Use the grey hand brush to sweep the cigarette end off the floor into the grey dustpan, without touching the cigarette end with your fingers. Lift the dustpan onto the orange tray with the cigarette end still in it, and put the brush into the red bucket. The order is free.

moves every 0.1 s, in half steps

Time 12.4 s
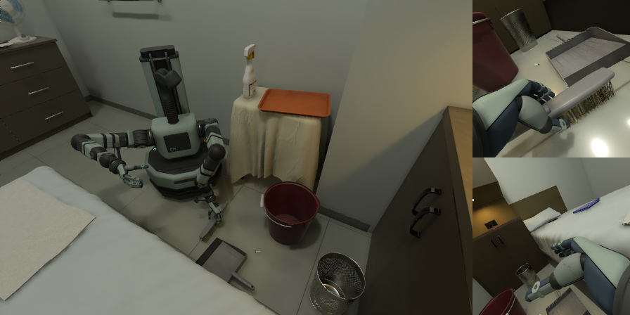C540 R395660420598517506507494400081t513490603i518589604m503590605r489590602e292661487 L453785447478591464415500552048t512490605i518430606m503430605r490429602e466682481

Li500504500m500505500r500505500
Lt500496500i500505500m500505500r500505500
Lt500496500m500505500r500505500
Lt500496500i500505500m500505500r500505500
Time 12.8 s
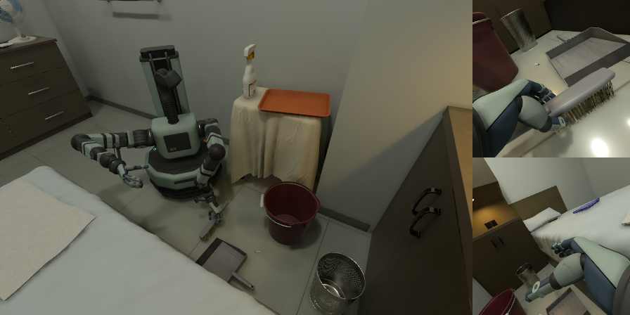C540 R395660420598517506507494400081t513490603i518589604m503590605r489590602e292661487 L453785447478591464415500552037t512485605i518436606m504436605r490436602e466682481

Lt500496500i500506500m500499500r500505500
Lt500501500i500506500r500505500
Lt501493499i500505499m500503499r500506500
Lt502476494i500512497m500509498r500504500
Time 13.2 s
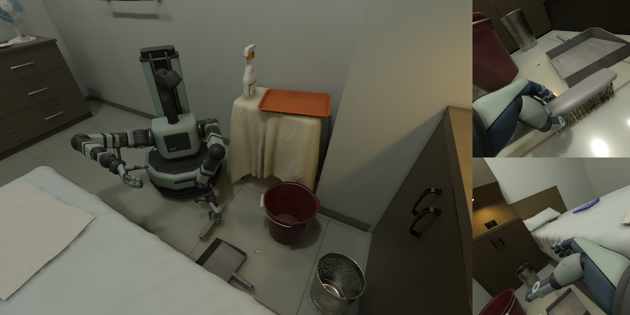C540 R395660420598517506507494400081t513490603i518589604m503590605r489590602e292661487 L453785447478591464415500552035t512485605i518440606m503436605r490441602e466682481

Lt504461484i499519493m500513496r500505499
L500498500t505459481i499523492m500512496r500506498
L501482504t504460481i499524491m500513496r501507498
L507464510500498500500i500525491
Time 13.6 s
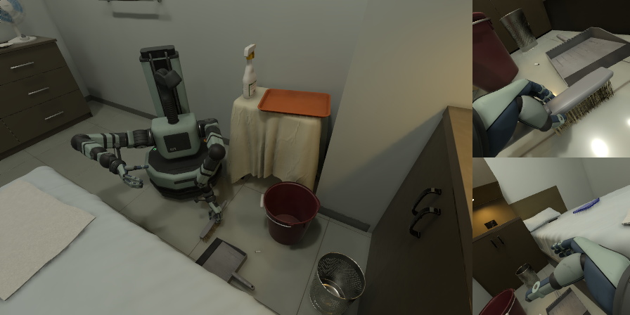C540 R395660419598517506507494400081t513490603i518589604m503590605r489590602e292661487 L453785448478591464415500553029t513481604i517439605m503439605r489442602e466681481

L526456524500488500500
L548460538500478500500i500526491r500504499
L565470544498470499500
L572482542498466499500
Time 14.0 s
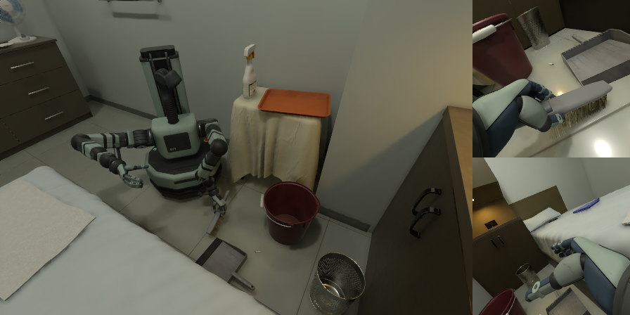C540 R395660420598517506507494400081t513490603i518589604m503590605r489590602e292661487 L462777454483591461409500541027t511480604i516438605m502442605r490446601e470675483

L573492531500464500500i500528490
L573496521500462500500e534502511
L569498509500462500500e537506512
L566502504500462500500
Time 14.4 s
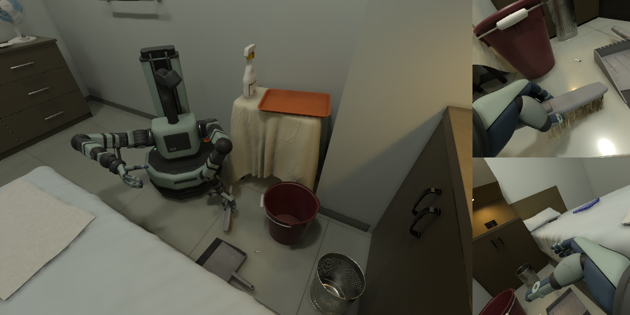C540 R395660419598517506507494400081t513490603i518589604m503590605r489590602e292661487 L475776459492591458402500518027t511480604i513438605m501442605r490446601e476676485

L564502498500464500500
L563504495500464500500
L562504493500464500500
L564506490500462500500
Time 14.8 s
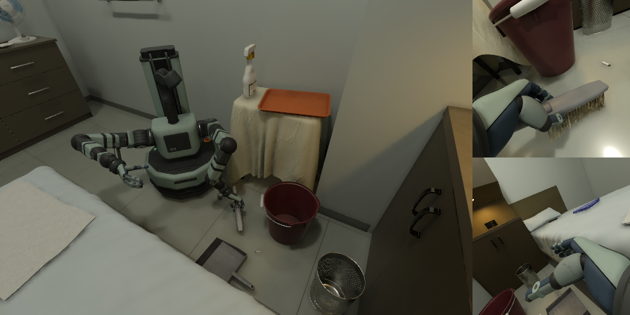C540 R395660420598517506507494400081t513490603i518589604m503590605r489590602e292661487 L489777458503591458400500492027t511480604i513438605m501442605r490446601e482677488

L562506491500464500500
L562508491500464500500
L550514492499470498500
L534524495499480498500
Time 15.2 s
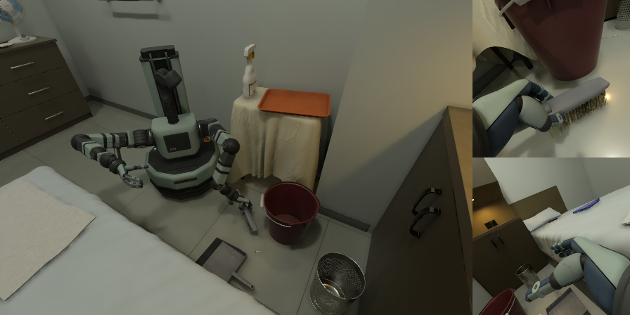C540 R395660420598517506507494400081t513490603i518589604m503590605r489590602e292661487 L504779456515590460407500464027t512480604i513438605m501442605r489446602e485680488

L518526497500490500500
L506526500
L500516500
Lt504463482i504529490
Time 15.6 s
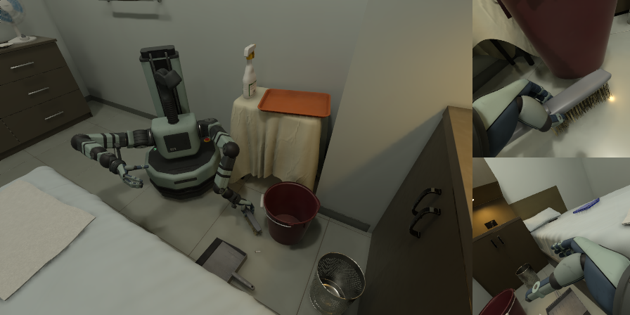C540 R395660420598517506507494400081t513490603i518589604m503590605r489590602e292661487 L506785456517590461408500460027t512480604i513438605m501442605r489445602e484685488

hold
L500500500502500501500
Li495525491r500505499
Lt507462482i493522492m501507497
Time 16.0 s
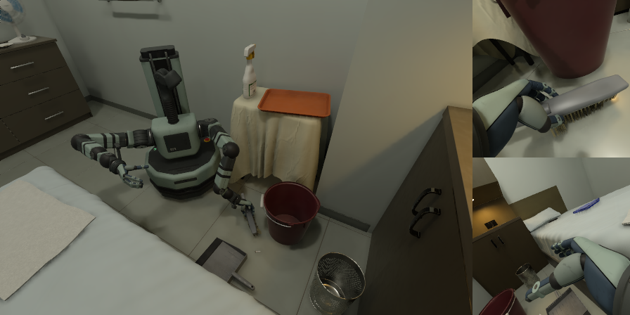C540 R395660420598517506507494400081t513490603i518589604m503590605r489590602e292661487 L506785456517591461408500460026t509481604i523441605m503444604r490442602e484685488

L498498501500500500500t507466486i494519494m501506498r500505499
Lt503485496i500509498m501503499r500502499
Lt500501500i503501500m500501500r501500500
Li503501500m500500499r501499500
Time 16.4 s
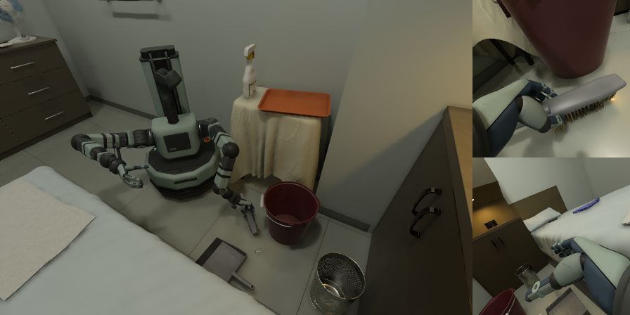C540 R395660420598517506507494400081t513490603i518589604m503590605r489590602e292661487 L506785456517590461408500460027t509481604i522439605m503443605r489442602e484685488

Lt499500500i502500500m500499500r500499500
Lt500499500i501499500r500498500
Lt500500499i501498500m500497500r500497500
Lt502505500i500494500m500493500r500493500
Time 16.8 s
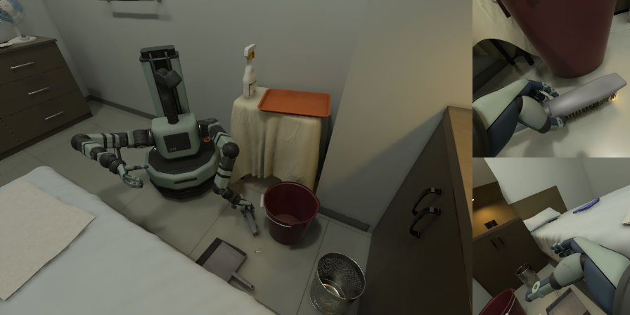C540 R395660419598517506507494400081t513490603i518589604m503590605r489590602e292661487 L506785456517591461408500460032t508484604i524438605m503441605r490439603e484685488

Lt504508500i497491500m500488500r500491499
Lt505510500i496491500m501486499r500489499
Lt503505500i495495500m501491500r500494499
Lt501501500i496499500m500498500
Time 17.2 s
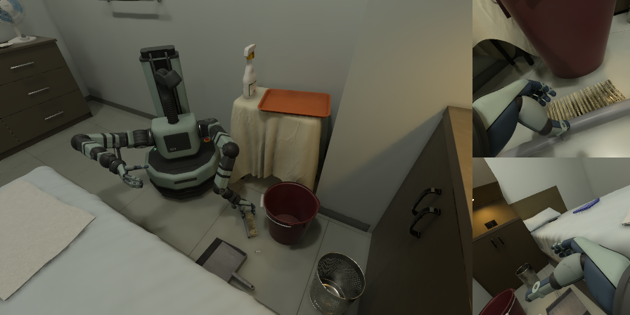C540 R395660420598517506507494400081t513490603i518589604m503590605r489590602e292661487 L506785456517591461408500460053t512493604i521429605m503427604r490429602e484685488

Lm500502501r500501500
hold
Lt500499500i499501500m500502500
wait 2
L496472499500502500500t500496500i500502500m500503500r500503500
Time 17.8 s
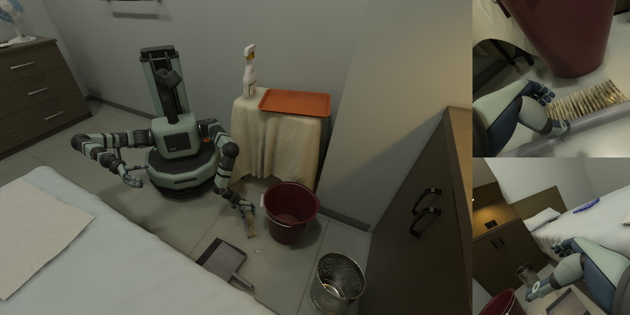C540 R395660420598517506507494400081t513490603i518589604m503590605r489590602e292661487 L506785456517591461408500460050t512492604i517430605m503430605r490429602e484685488

L493446496502508499500t500494500i500505500m500505500r500505500
L488444489506520498500
L486466487512530497500t501490500i500505500
L485480485513536496500t500500501i500501500
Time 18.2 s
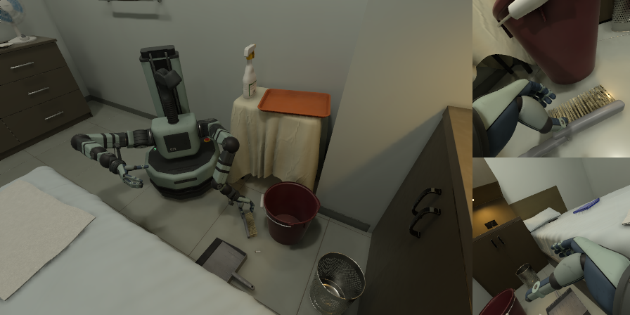C540 R395660420598517506507494400081t513490603i518589604m503590605r489590602e292661487 L504776454513592463404503472038t513486604i517435605m503434605r490434602e484676489

L487486485513538496500t500496500i500504500m500502500
L487488485513538496500t500503500i500499500m500501500
L487490485514536498500i500499500
L487490483514536498500m500499500
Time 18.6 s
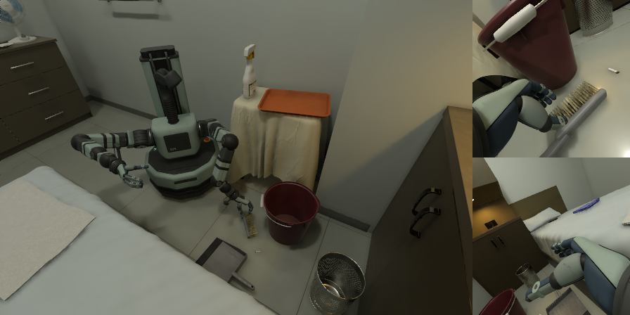C540 R395660420598517506507494400081t513490603i518589604m503590605r489590602e292661487 L501773451507595470400507499037t513485604i517436605m503436605r490434602e483672489

L487490483513538496500t500501500
L487490483513538494500
L487492483513538496500e506488507
L489492482513538496500
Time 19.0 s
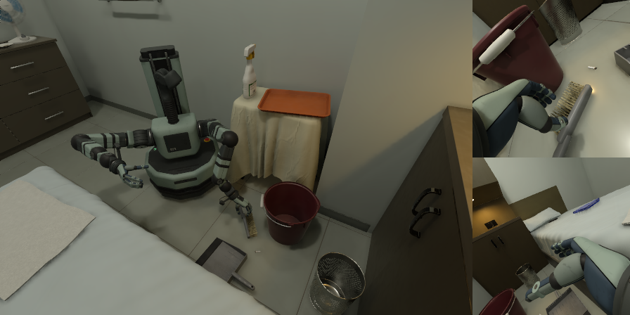C540 R395660420598517506507494400081t513490603i518589604m503590605r489590602e292661487 L498772448504597478403509523039t513486604i517435605m503435605r490434602e484668491

L486492481511536495500
L486494481511536495500
L486494481513538494500
L488496480512538492500
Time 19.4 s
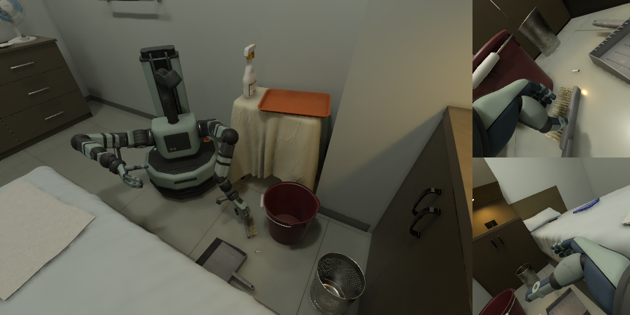C540 R395660420598517506507494400081t513490603i518589604m503590605r489590602e292661487 L495770444503599488415509552039t513486604i517435605m503435605r490434602e484665492

L488496479510538493500
L487496477510538493500
L488496479510538493500
L487498477510538491500
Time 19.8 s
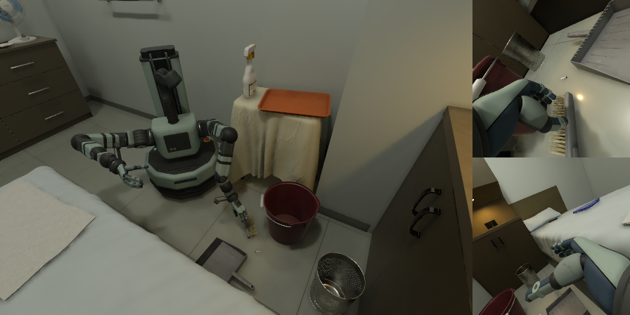C540 R395660420598517506507494400081t513490603i518589604m503590605r489590602e292661487 L492770439507600495433508574039t513486604i517435605m503435605r490434602e483663492

L489498476510538491500
L487500477510538491500
L487500477508536491500
L489500476507536490500
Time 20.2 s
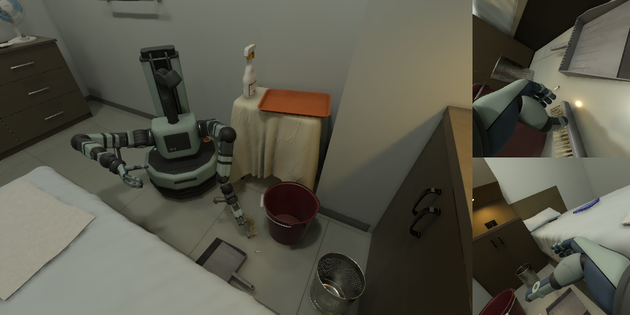C540 R395660420598517506507494400081t513490603i518589604m503590605r489590602e292661487 L490770435512599499452507588039t513486604i517435605m503435605r490434602e481663491

L489502476509538489500
L488502474509538489500
L488502474507536490500
L488504472505536488500
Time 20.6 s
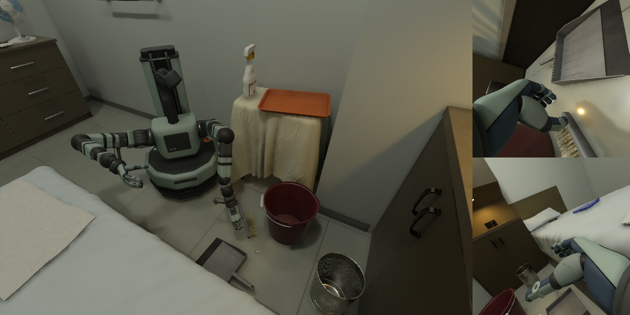C540 R395660420598517506507494400081t513490603i518589604m503590605r489590602e292661487 L488771429521598501481503598039t513486604i517435605m503435605r490434602e478663490

L488506472507538488500
L488506472506538486500
L488504472504536486500
L490506472504536486500
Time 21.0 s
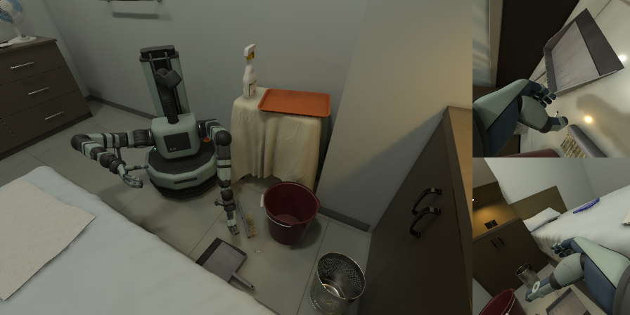C540 R395660420598517506507494400081t513490603i518589604m503590605r489590602e292661487 L486772423531595499508499600039t513486604i517435605m503435605r490434602e474666487

L489508470504536486500
L489508470504536484500
L489508470504536484500
L491508469504536484500
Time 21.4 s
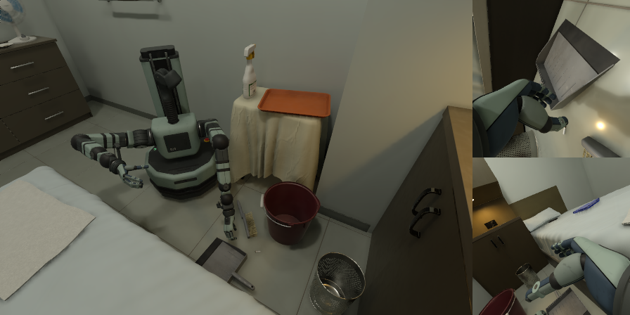C540 R395660420598517506507494400081t513490603i518589604m503590605r489590602e292661487 L484774416541591493533493594039t513486604i517435605m503435605r490434602e471670485

L490508472504536486500
L490508472504536486500
L490506474502534487500
L492504479501524489500
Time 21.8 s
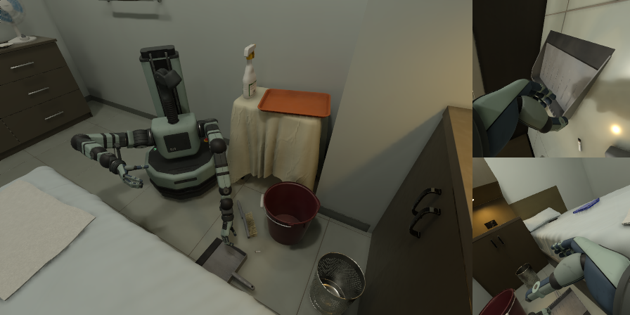C540 R395660419598517506507494400081t513490603i518589604m503590605r489590602e292661487 L482775410547587484555485582039t513486604i517435605m503435605r490434602e468675483

L497502488502514493500
L498502494501508498500
hold
hold
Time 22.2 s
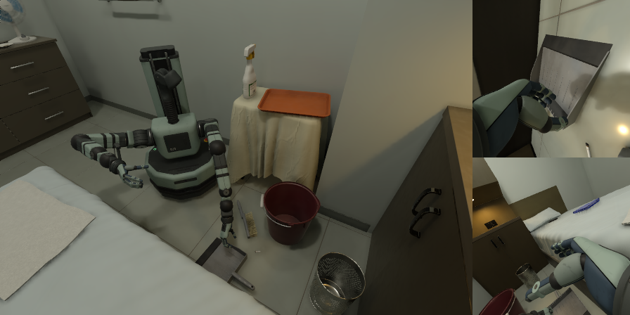C540 R395660420598517506507494400081t513490603i518589604m503590605r489590602e292661487 L481776408549585482560483578039t513486604i517435605m503435605r490434602e467677482

hold
L504526499500498500500
L508554498500496500500
L512568499500496500500
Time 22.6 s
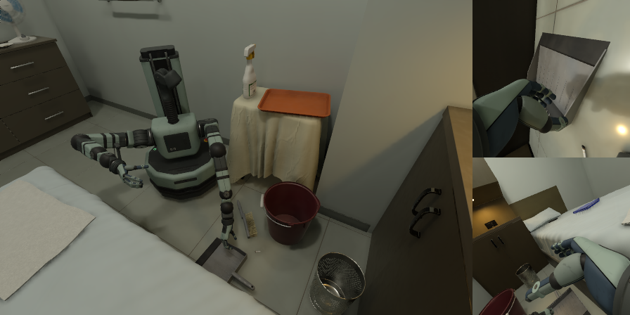C540 R395660419598517506507494400081t513490603i518589604m503590605r489590602e292661487 L482782408549585483559482579039t513486604i517435605m503435605r490434602e467682482

L515556496
L517540495
L515526496
L510514497
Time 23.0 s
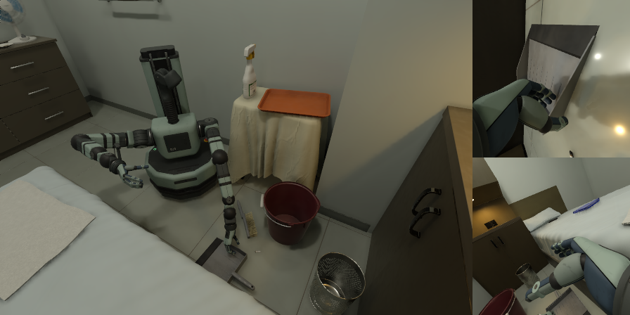C540 R395660419598517506507494400081t513490603i518589604m503590605r489590602e292661487 L485791407549585483558482579039t513486604i517435605m503435605r490434602e469693482

hold
hold
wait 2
Lt500498500i500502500m500501500r500501500
Lt500495500i500505500m500505500r500505500
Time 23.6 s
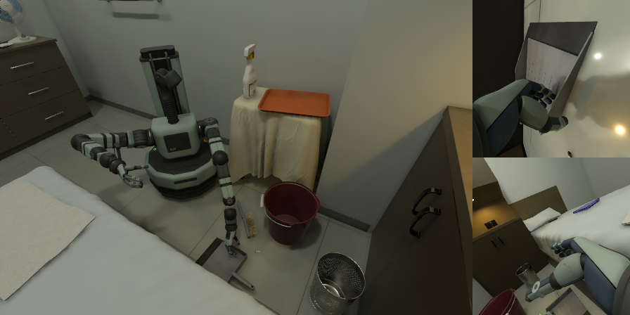C540 R395660420598517506507494400081t513490603i518589604m503590605r489590602e292661487 L486792407549585483558482579037t513485604i517436605m503435605r490435602e469694482

Li500505500
Lt500496500i500505500m500505500r500504500
Lt500496500i500506500m500505500r500504500
Lt500496500i500506500m500505500r500504500
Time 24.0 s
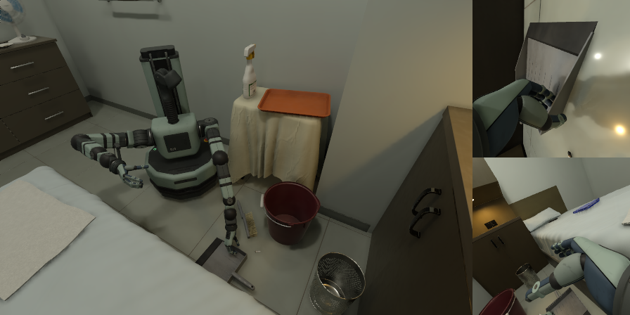C540 R395660420598517506507494400081t513490603i518589604m503590605r489590602e292661487 L486792407549585483558483579025t513480604i517443606m503442605r490440602e469694482

Lt500496500i500506500m500505500r500504500
Lt500496500i500506500m500505500r500504500
Lt500496500i500506500m500505500r500504500
Lt500496500i500506500m500505500r500504500
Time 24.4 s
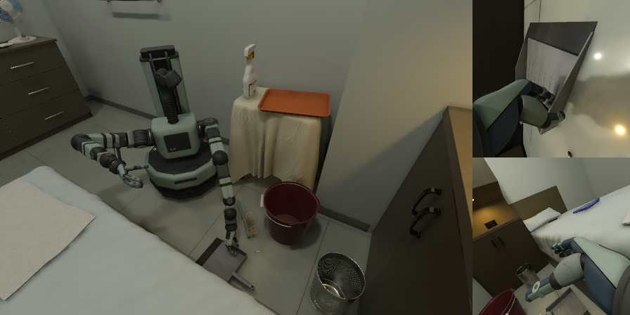C540 R395660420598517506507494400081t513490603i518589604m503590605r489590602e292661487 L486792407549585483558483579014t513476604i517450606m503448605r490445602e469694482

Lt499496500i500506500m500505500r500504500
Lt499496500i500506500m500505500r500504500
Lt500495500i500501499m500505500r500504500
Lt500495500i500500499m500505500r500504500
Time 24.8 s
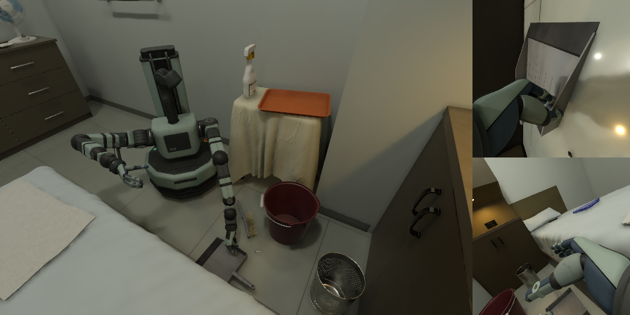C540 R395660420598517506507494400081t513490603i518589604m503590605r489590602e292661487 L486792407549585483558483579004t513471605i517454606m503454605r490450602e469694482

Lt500495500m500505500r500504500
Lt500495500r500504500
Lt501493498i500503499m500502499r500505500
Lt503479490i499512495m501506496r500507500
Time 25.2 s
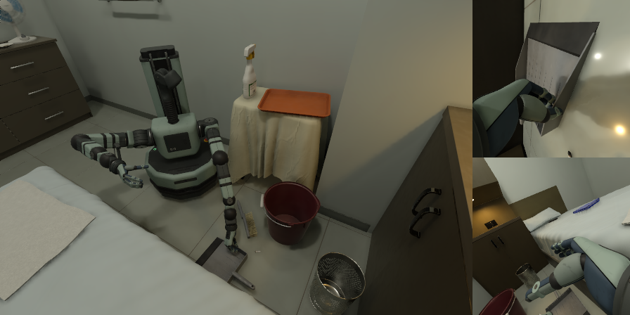C540 R395660420598517506507494400081t513490603i518589604m503590605r489590602e292661487 L486792407549585483558482579000t513468605i518454605m503456606r490455602e469694482

Lt505467480i499519490m501510493
Lt505465476i499521488m501513492
L498498501t505465477r501506497
L493496506498506501500r501507496
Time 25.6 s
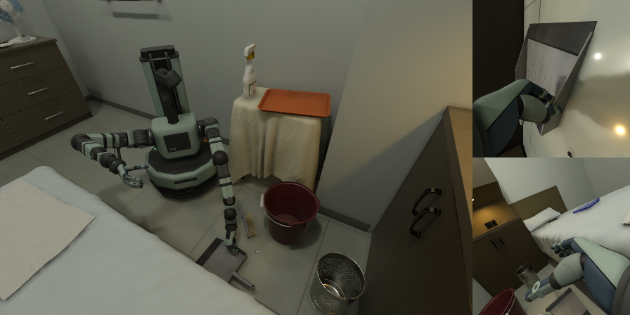C540 R395660419598517506507494400081t513490603i518589604m503590605r489590602e292661487 L485792407549585482559483579000t513466604i517456604m503457605r490458602e469694482

L485496513498516501500
L478496519500526500500r501505497
L471498523500532500500
L470496525498536501500t503466478i499522488m501510494r501502499
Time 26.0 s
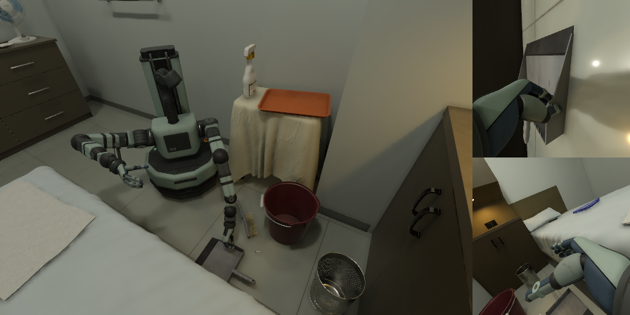C540 R395660420598517506507494400081t513490603i518589604m503590605r489590602e292661487 L480792411545585473573483566000t515465603i517454605m503459604r490462600e469691482

L468496526498538501500r500500501
L470498525500538500500t501468479m501509495r500501500
L469498523501536502500i499525486
L470498525501536502500
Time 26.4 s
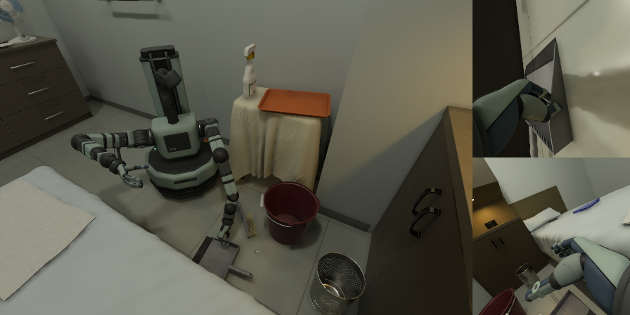C540 R395660420598517506507494400081t513490603i518589604m503590605r489590602e292661487 L473792415536585462588483545000t518463603i517453606m503462603r490463600e470689482

L470496525500538500500t498470480i499527485m501505497r500501499
L470496525500538500500
L470498525500538500500
L470500525500538500500
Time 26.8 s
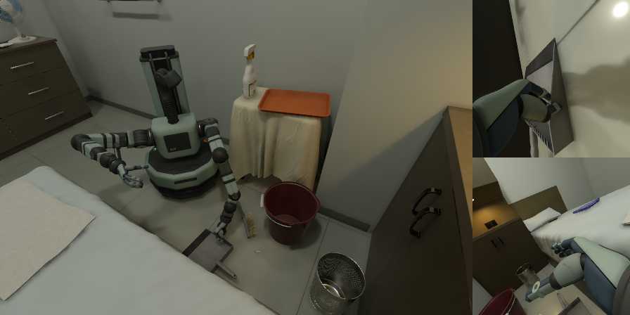C540 R395660420598517506507494400081t513490603i518589604m503590605r489590602e292661487 L467792421525585454597483520000t518462602i517453606m502461603r490464599e469689482

L469498523500538500500t496471481i499527484
L471496523501536502500
L471498523501536502500
L472500525500538500500t495471481
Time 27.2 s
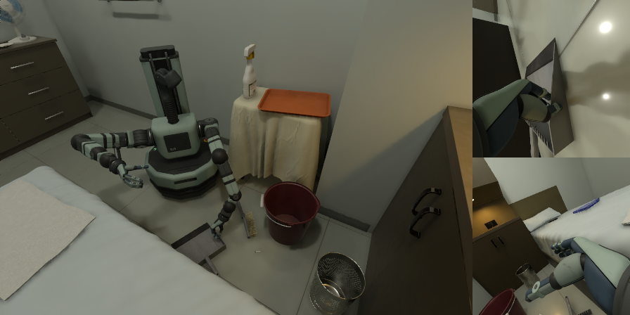C540 R395660420598517506507494400081t513490603i518589604m503590605r489590602e292661487 L461791424513585449598483497000t518463603i517453606m502461603r490464599e469690482

L469498523500538500500
L473498522500536500500
L476498519500532500500t493471481
L482498516500524500500
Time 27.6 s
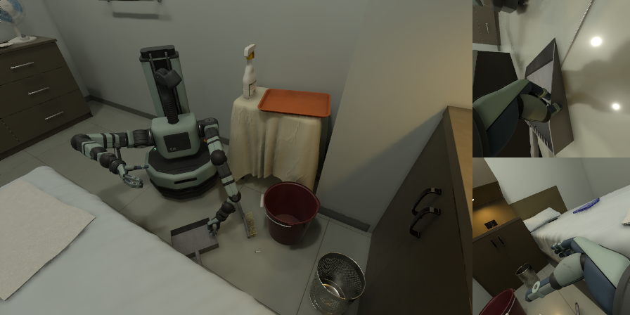C540 R395660419598517506507494400081t513490603i518589604m503590605r489590602e292661487 L454792429499585447594482470000t517463603i517452606m502461603r490464599e467692481

L488498510500514500500
L495498505500506500500
hold
L500498500t492471481i498528483m502506497
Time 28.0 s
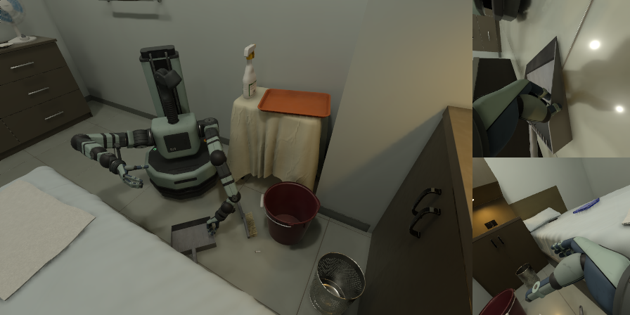C540 R395660420598517506507494400081t513490603i518589604m503590605r489590602e292661487 L453791430497585448592483466000t517463603i517453606m502461603r490464599e467693481

hold
L500498500500502500500
L502498499500510500500m500505497
L504498501500518500500
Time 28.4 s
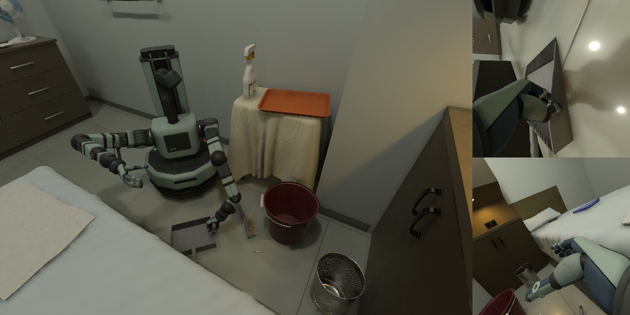C540 R395660420598517506507494400081t513490603i518589604m503590605r489590602e292661487 L453792430494585448591483462000t517463603i517453606m503461604r490464599e467694482

L504498499500528500500
L504498499500536500500
L506500498498540501500
L504500499498540501500e533578528
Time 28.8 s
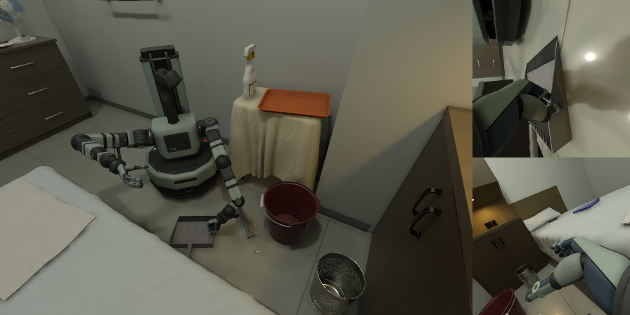C540 R395660419598517506507494400081t513490603i518589604m503590605r489590602e292661487 L454792430481585451579483441000t517463603i517453606m503461604r490464599e472703484

L504498499498538501500
L506496498500534500500
L508496498500526500500
L502496499500516500500
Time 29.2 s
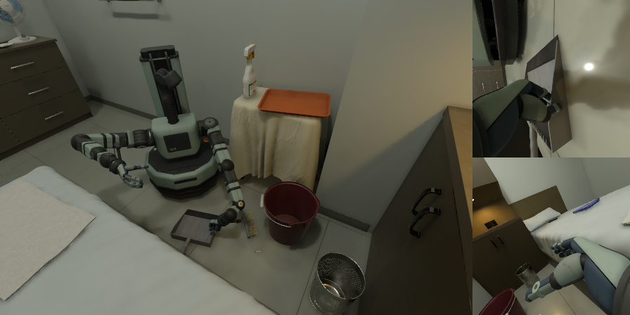C540 R395660420598517506507494400081t513490603i518589604m503590605r489590602e292661487 L455791430471585456565483426000t516463603i517453606m502460604r490464599e475715489

L500498500499508498500
hold
hold
hold
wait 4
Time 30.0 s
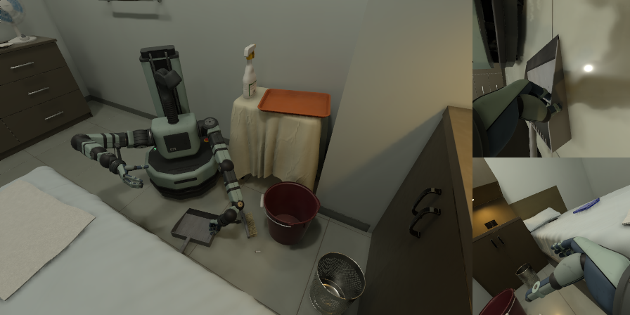C540 R395660420598517506507494400081t513490603i518589604m503590605r489590602e292661487 L455792430471585456563483424000t516463603i517453606m502460604r490464599e475716489

R511516503492496509500t500503501i500497501m500497500r500497500 L498496501t496484492i499516493m501503498
R523536506484490517500t500507501i500493501m500493500r500493500 Lt500499500i500501500m500501500
R531552508479486523500t500510501i500490501m500490500r500490500 Lt500501500i500499500m500499500r500499500
R534556509478486525500t500511500i500490500m500489500r500489500
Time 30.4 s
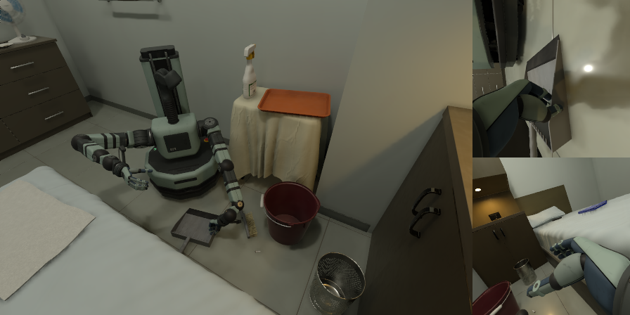C540 R399666420596528510514486402074t513496605i518582606m503583605r490583602e294661485 L454791430471585456563483424000t518465604i517451606m502459604r490464599e475716489

R536558510477486527500t500511500i500490500m500489500r500489500 Lt499500499i500500499m500499499r500498500
R538560510475484528500t500502500i500501500m500499500r500494500 L501494502t499500499i500499499m500499499r500498500
R538560508474484526500t500512500i500493500m500496500r500494500 L504470507t498504500i500496500m499495500r499494501
R536558509476486526500t500502500i500499500m500498500r500499500 L508448512498498501500t497510501i501492500m500488501r499488502
